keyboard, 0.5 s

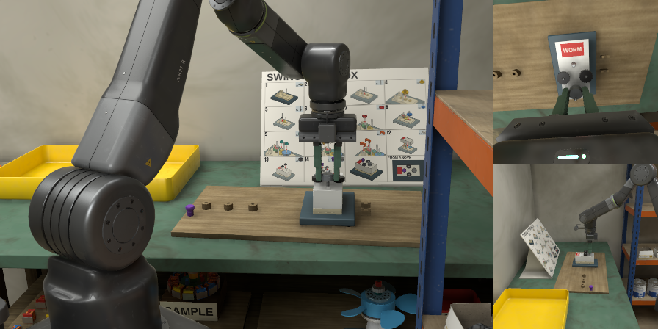R 149 360 1077, 0 100 0, 98 0 -17, 25. Base. Camera 467, -1 30 96, 100 4 0

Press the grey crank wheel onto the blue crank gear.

> r32 x24
